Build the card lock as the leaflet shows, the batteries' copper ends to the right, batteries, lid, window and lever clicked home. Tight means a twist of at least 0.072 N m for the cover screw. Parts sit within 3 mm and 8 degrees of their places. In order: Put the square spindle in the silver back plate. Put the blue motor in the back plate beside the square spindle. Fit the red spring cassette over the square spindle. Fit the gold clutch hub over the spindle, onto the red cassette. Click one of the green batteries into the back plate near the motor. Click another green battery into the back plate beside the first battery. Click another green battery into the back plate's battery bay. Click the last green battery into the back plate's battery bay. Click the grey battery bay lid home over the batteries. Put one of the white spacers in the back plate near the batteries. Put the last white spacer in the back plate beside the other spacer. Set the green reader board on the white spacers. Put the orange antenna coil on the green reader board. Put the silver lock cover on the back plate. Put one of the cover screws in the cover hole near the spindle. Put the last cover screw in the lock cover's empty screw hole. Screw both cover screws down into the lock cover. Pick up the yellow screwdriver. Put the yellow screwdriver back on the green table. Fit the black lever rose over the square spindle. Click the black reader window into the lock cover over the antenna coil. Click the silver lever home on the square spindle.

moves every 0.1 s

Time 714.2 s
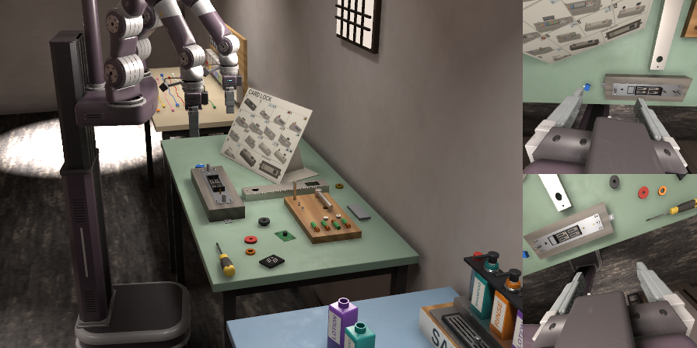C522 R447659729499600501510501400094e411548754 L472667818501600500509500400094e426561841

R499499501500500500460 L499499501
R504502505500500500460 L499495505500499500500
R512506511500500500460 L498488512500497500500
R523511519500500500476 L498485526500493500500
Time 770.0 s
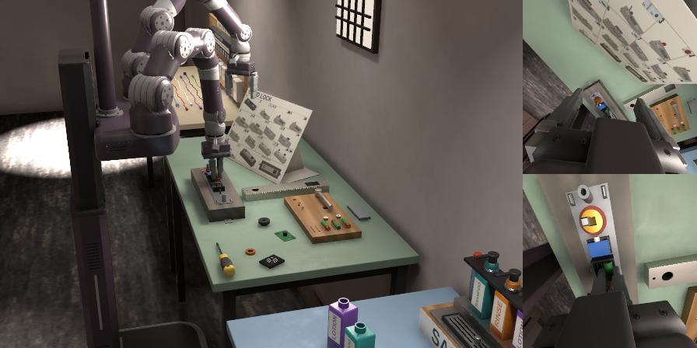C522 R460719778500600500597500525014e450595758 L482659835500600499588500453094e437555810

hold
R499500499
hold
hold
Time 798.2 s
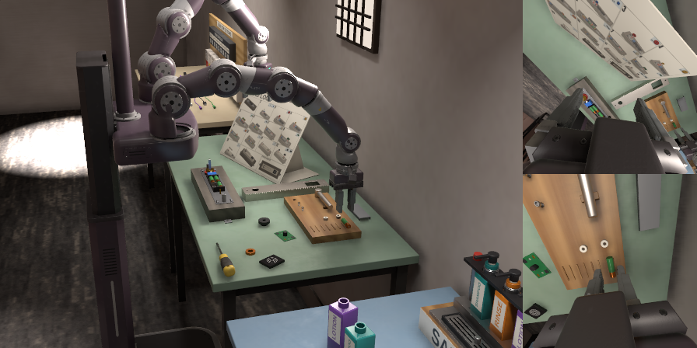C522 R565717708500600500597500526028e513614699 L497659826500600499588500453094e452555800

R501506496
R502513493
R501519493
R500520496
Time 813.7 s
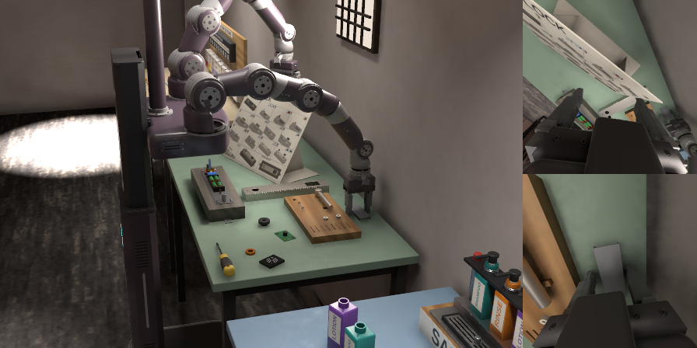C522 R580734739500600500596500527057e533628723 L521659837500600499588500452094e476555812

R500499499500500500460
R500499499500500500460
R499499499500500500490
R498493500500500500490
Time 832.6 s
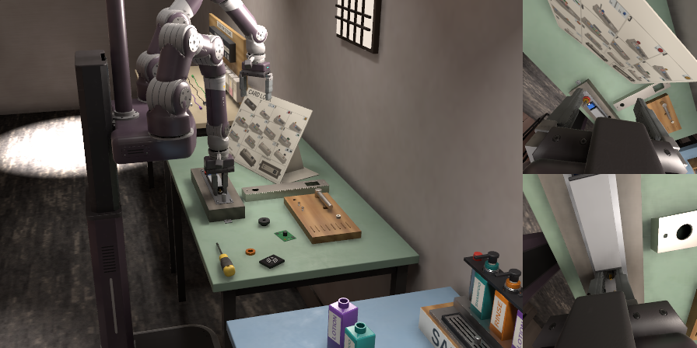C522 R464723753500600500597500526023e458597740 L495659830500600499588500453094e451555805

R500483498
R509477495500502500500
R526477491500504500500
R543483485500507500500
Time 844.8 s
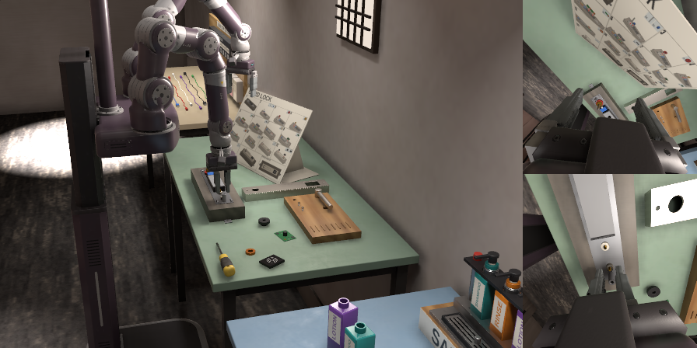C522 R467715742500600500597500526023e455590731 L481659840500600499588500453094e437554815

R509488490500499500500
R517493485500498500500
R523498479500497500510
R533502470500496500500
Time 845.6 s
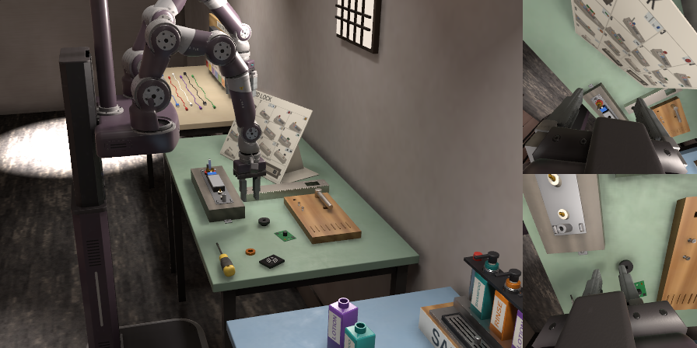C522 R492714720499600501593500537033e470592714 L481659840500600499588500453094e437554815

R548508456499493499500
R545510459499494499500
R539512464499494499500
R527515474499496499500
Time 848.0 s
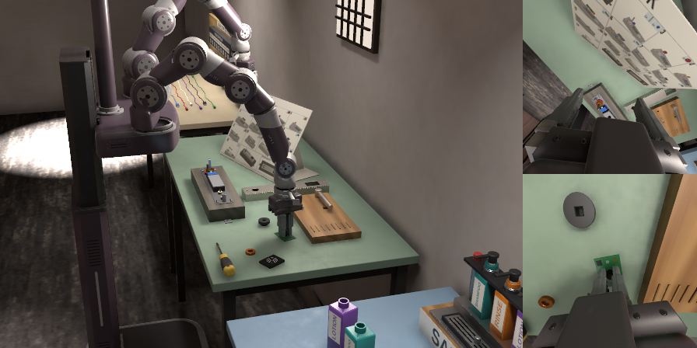C522 R518733699500600500588500548012e485615699 L481659840500600500588500453094e437554815

R495483505500501500500
R488476516500502500500e489478511 Le501502500
R477475533500504500500
R467478546500505500500
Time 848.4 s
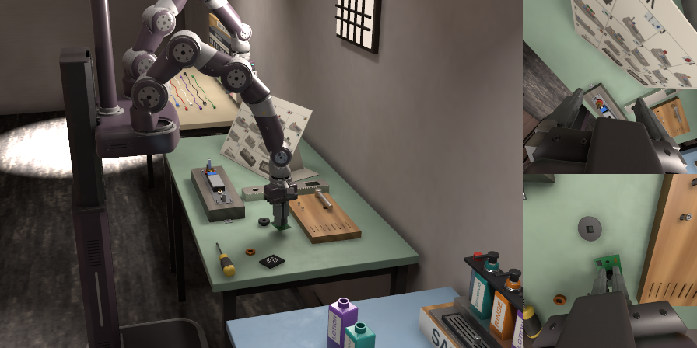C522 R514726704501600500589500546012e481606704 L481659840500600500588500453094e436555815

R462481552500506501500
R458483552501506501500
R454484550501507501500
R449485546501507501500
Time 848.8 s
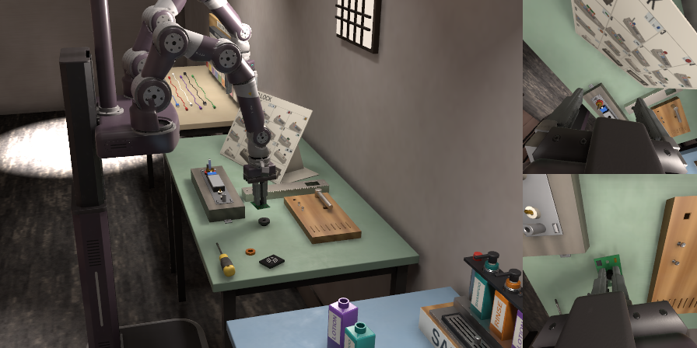C522 R496718727501600499593499537012e471596719 L481659840500600499588500453094e437555815

R445485542501507501500
R444486537502506501500
R446489533502505501500
R456496526501504502500
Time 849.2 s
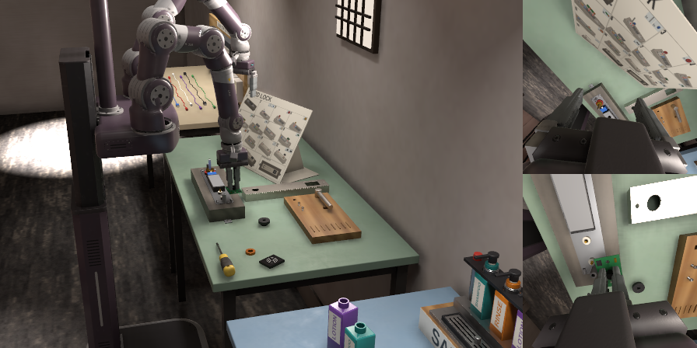C522 R476713741502600500596499529012e457588730 L481659840500600499588500453094e437555815

R471505517
R485508509500501501500
R494505503
hold
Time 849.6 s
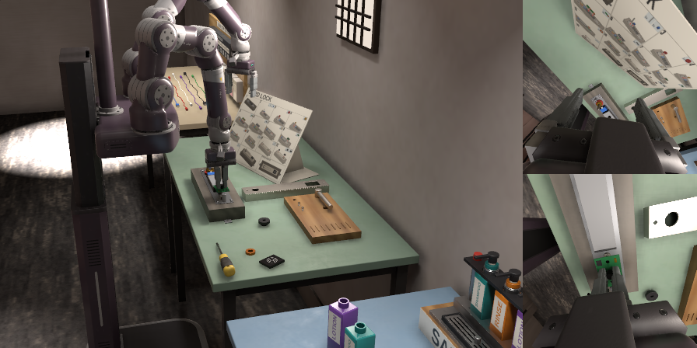C522 R466714748500600499597500526012e453590735 L481659840500600499588500453094e437555815

hold
hold
hold
hold
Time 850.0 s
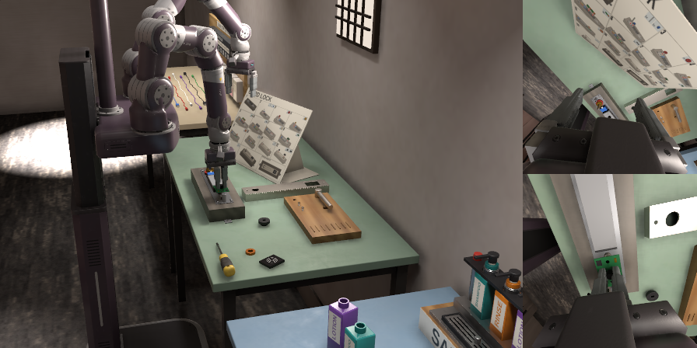C522 R465715748500600499597500526012e453590735 L481659840500600499588500453094e437555815

R499502500501500500500
R499504500
R499504499
R500503499
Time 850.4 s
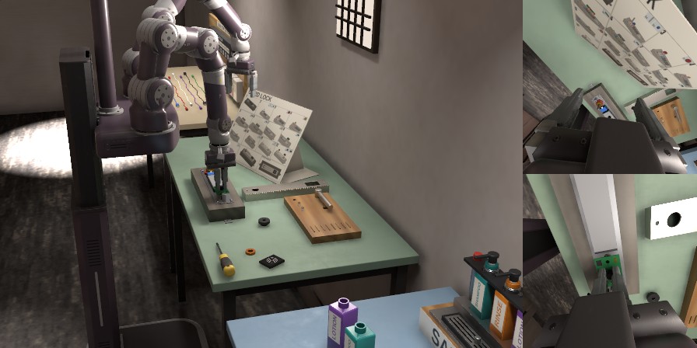C522 R465716748500600500597500526012e454591736 L481659840500600499588500453094e437555815

R499503499
R499503499
R499502499
R500502499
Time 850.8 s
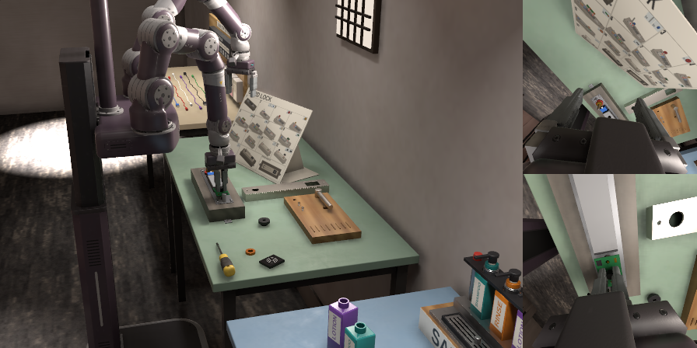C522 R465717748500600500597500526012e454592736 L481659840500600499588500453094e437555815

R499503500
R499504500
R499504500
R499503500
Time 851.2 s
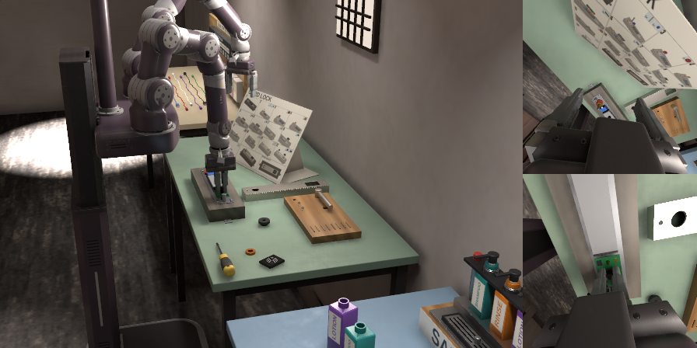C522 R465719748500600500597500526012e455594737 L481659840500600499588500453094e437555815

hold
hold
R499499499
hold
hold
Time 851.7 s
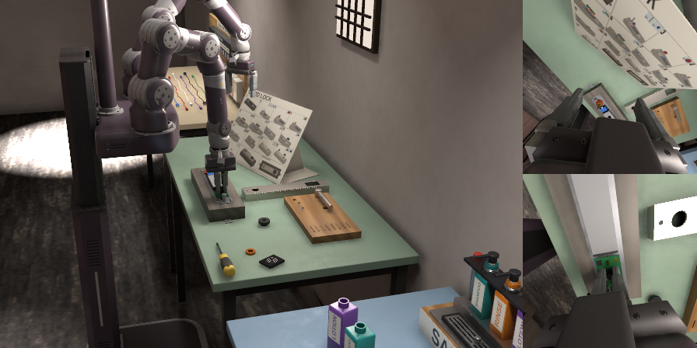C522 R465719748500600500597500526012e455594736 L481659840500600499588500453094e437555815

hold
R499499500500500500510
hold
hold
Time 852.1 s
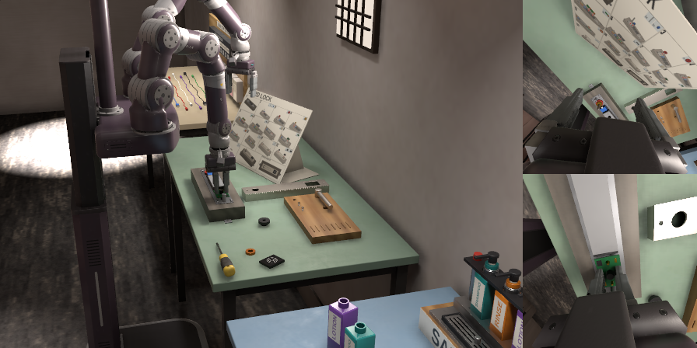C522 R465719748500600500597500526022e455594737 L481659840500600499588500453094e437555815

R499500499
R500496498
R500486498501502500500
R505480490501507500500
R516485471500518500500
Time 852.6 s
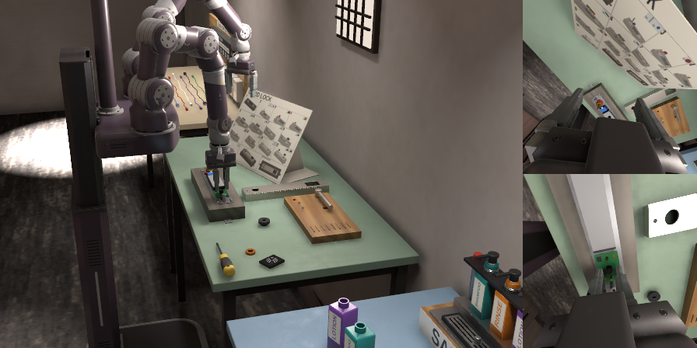C522 R466716747500600501597500524022e454590734 L481659840500600499588500453094e437555815

R526494453500530500523
R531501444500539500500
R531505440499544500500
R528506437499548500500
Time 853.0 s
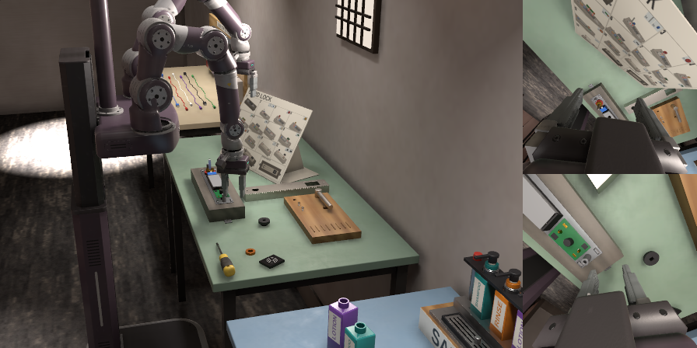C522 R479714726500600501595500470045e464589719 L481659840500600499588500453094e437555815

R525506436499550500500
R522506435499551500500
R518507433499551500500
R514507432499550500500
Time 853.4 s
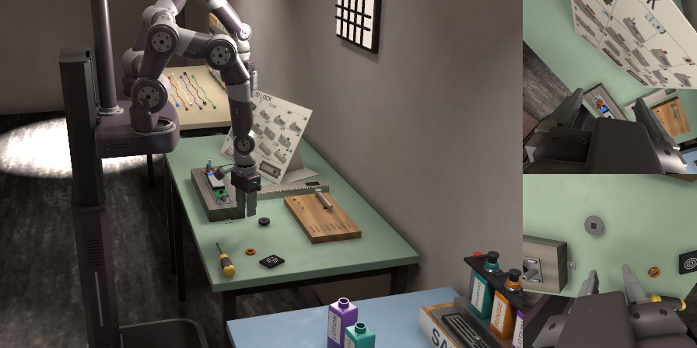C522 R487716703500600501559501419045e472592699 L481659840500600499588500453094e436555815

R511508434499546500500
R509511439499540500500
R506513448498532500500
R504515465498522500500
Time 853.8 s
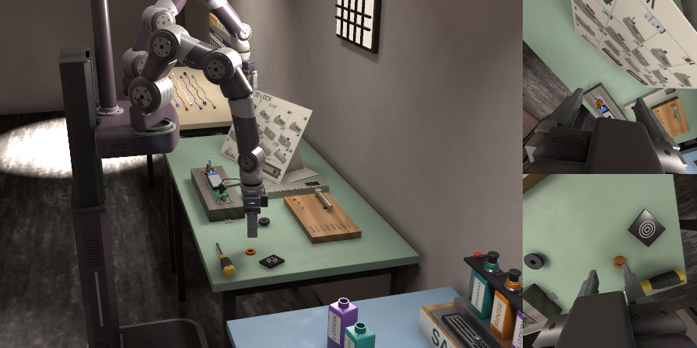C522 R493721675500600501495501400045e474597681 L481659840500600499588500453094e436555815

R502513481499512499500
R500507492499505499500
hold
hold
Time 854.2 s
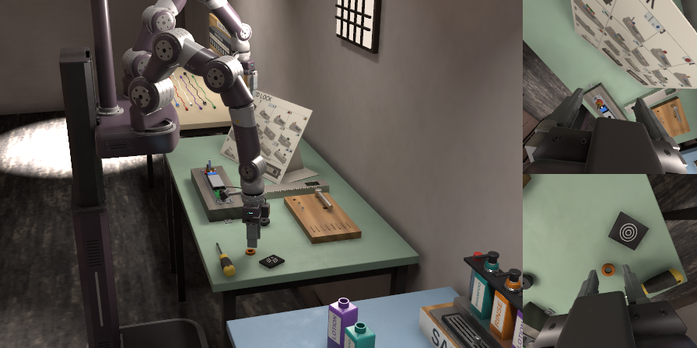C522 R494725670500600500484500401045e474601678 L481659840500600500588500453094e437555815

hold
R495505503
R492512506
R492517506
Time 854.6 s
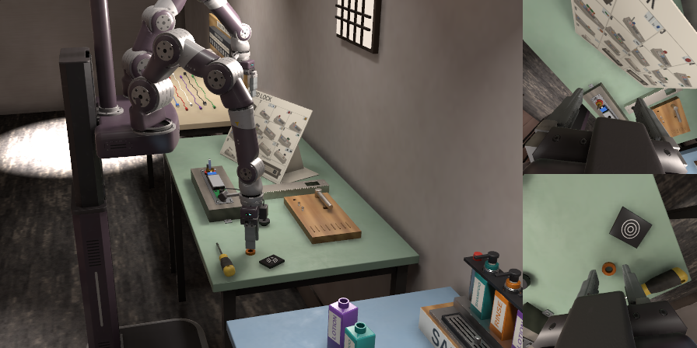C522 R492727671500600500484500401045e474603678 L481659840500600500588500453094e437555815

R495518503
R497515501
R498510500
R499504500
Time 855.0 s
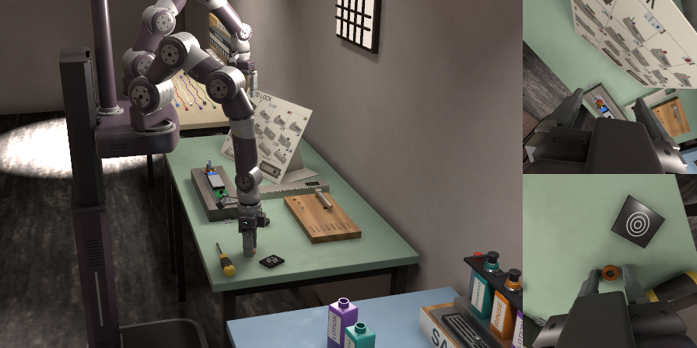C522 R491734672500600500484500401045e476609678 L481659840500600500588500453094e437555815

hold
hold
R499499500500500500460
R500499500500500500460
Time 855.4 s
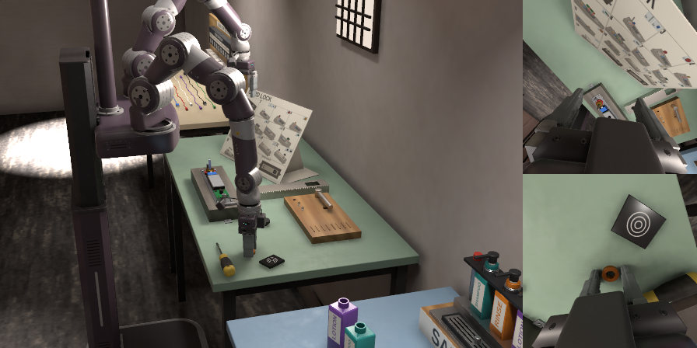C522 R491734672500600500484500401031e476609678 L481659840500600500588500453094e437555815

R500500500500500500470
R499500500
R499493501500498500500
R499481502500495500500
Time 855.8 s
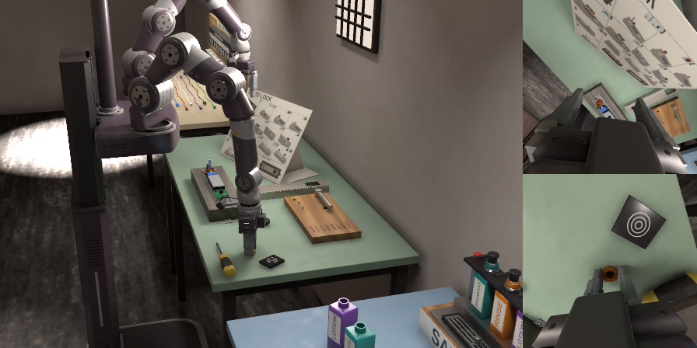C522 R491734672500600500484500401030e476609678 L481659840500600500588500453094e437555815

R498469512500487500500
R495460529500476500500
R493459545500466501500
R491464557500460501500e486467543
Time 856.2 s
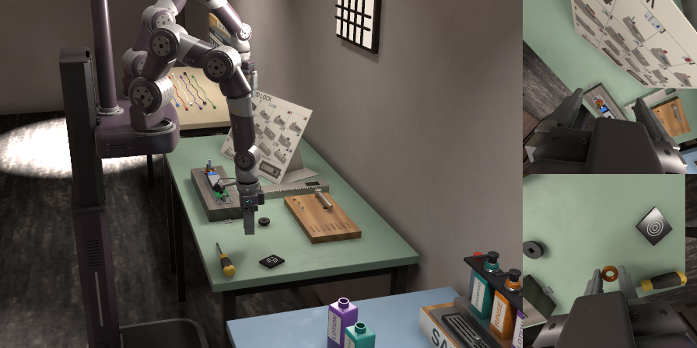C522 R490721680501600499510499400030e473594687 L481659840500600500588500453094e437555815

R489470563500455501500e486473546 Le501501501
R486475566501452501500e485478546
R482481566501451501500e485482545 Le501500500
R478486566501450501500
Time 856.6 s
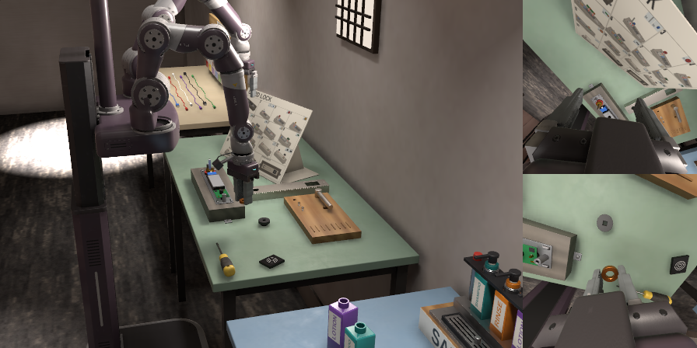C522 R485709706500600499569499427030e466584707 L481659840500600500588500453094e437554815

R473491566501451501500
R468495565502453501500
R467502561502457501500
R468509556501463501500
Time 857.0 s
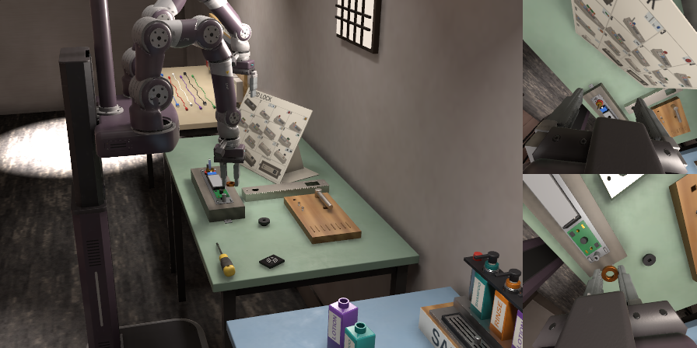C522 R474706732501600499599499488030e458581726 L481659840500600500588500453094e437554815

R474516543501472501500
R484520525501482501500
R492517510502490500500
R497509502501496500500
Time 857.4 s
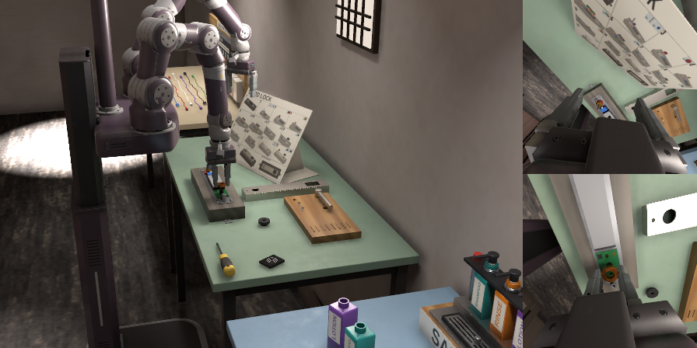C522 R465713748500600499597500525030e455588736 L481659841500600499588500453094e437554815

hold
R499499499
hold
R499500499
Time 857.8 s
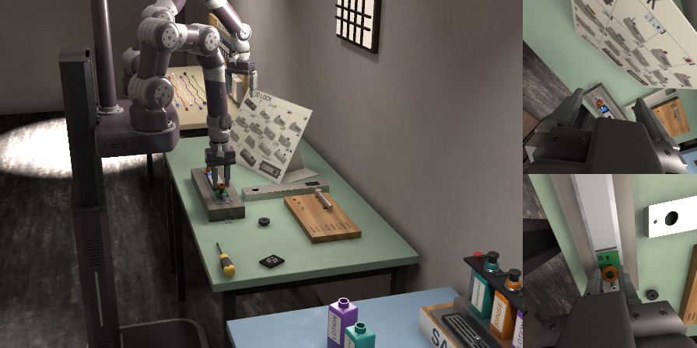C522 R465714748500600500597500525030e455589736 L481659840500600499588500453094e437554815

R499503499
R500504499
R500504499
R499504499
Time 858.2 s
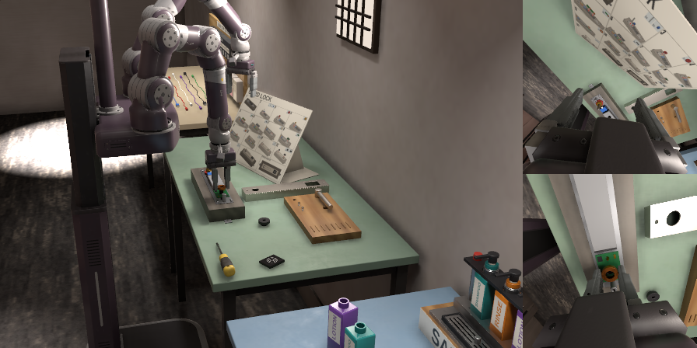C522 R465716748500600500597500526030e455590737 L481659840500600499588500453094e437554815

R499503499
R499502499
R499502499
R499503499
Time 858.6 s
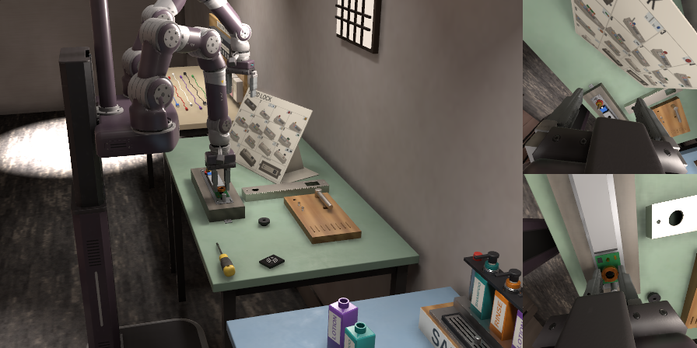C522 R465717747500600500597500525030e456591737 L481659840500600499588500453094e437554815

R499504499
R500504499
R500504499
R499503499
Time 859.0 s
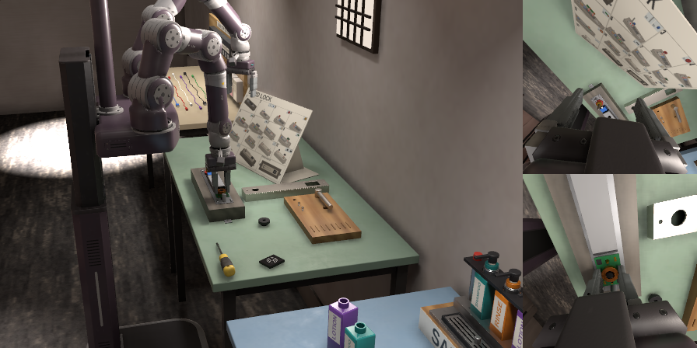C522 R465719747500600500597500525030e456593738 L481659840500600499588500453094e437554815

R499503499
R499502499
hold
hold
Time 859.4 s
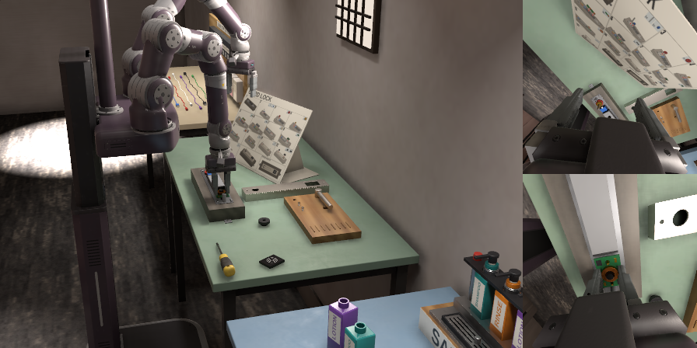C522 R465720747500600500597500526030e457594738 L481659840500600499588500453094e437554815

R499499499
hold
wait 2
R500500499500500500510
R500500499500500500507
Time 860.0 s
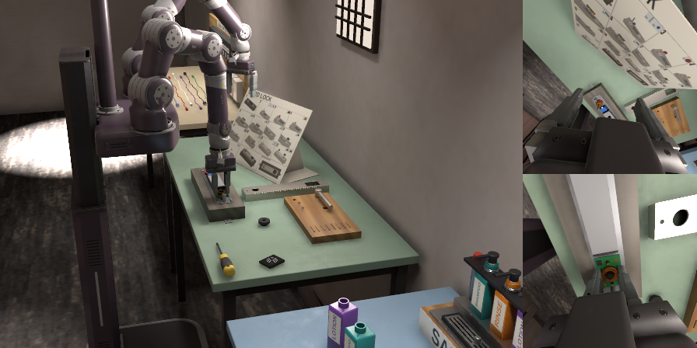C522 R465720747500600500597500526035e457594738 L481659840500600499588500453094e437554815

hold
hold
R499495500
R499486499
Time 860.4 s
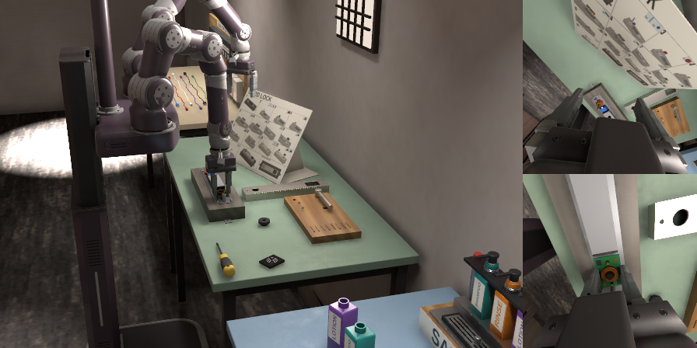C522 R465720747500600499597500525037e456594738 L481659840500600499588500453094e437554815

R506480503500495500500
R523482513500483500500
R539488521500472500500
R549495527500463500500
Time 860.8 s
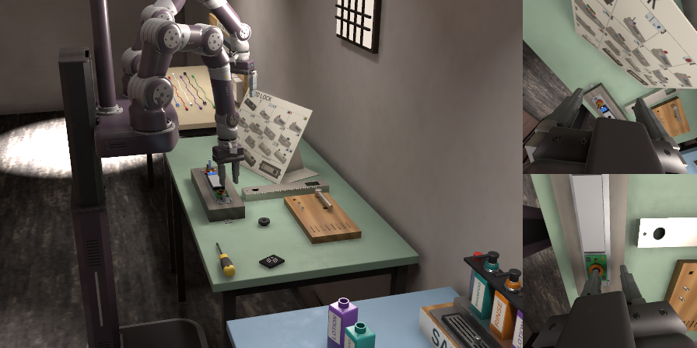C522 R472713751500600500591500541037e459589737 L481659840500600499588500453094e437554815

R553500529500457499540
R554502530500452499540
R554503529500451499524
R554503529500452499500
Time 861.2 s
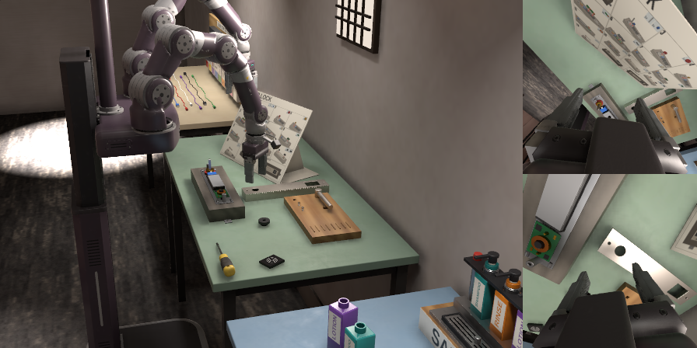C522 R494713764499600500548501588079e469598741 L481659840500600499588500453094e437554815

R552504528500456499500
R547506526501462499500
R539510521501470499500
R525513514501479498500
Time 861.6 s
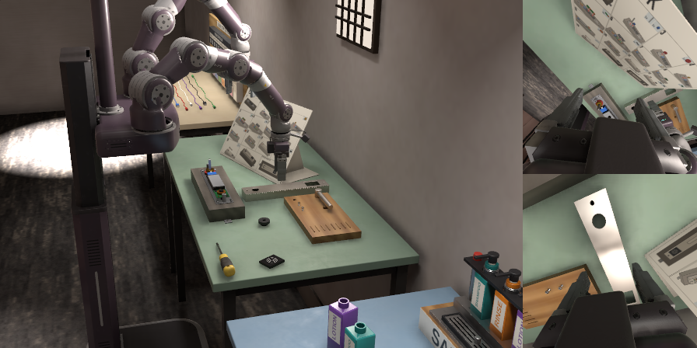C522 R517716777499600499485500599079e477612745 L481659840500600499588500453094e437554815

R513512507501488498500
R504507502501495499500
hold
hold
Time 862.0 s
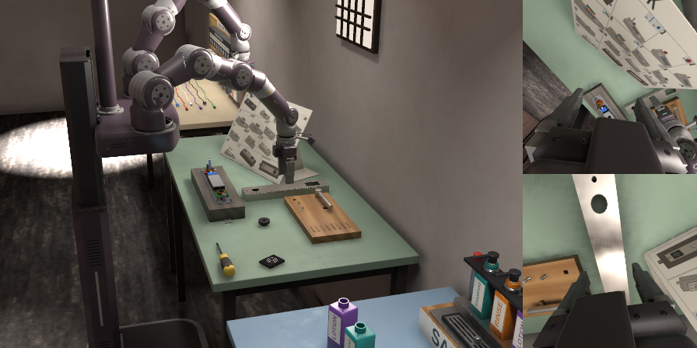C522 R521719779499600500474500597079e479618746 L481659840500600499588500453094e436554815

hold
R499508501
R499518502
R498524502
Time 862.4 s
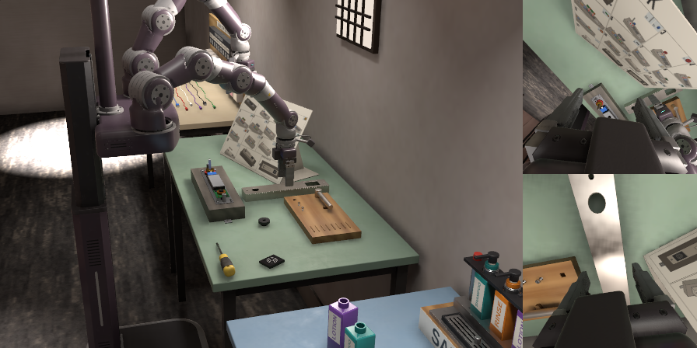C522 R521723780500600500475500597079e479622746 L481659840500600499588500453094e437554815

R499524500
R499519499
R499512499
R499505499
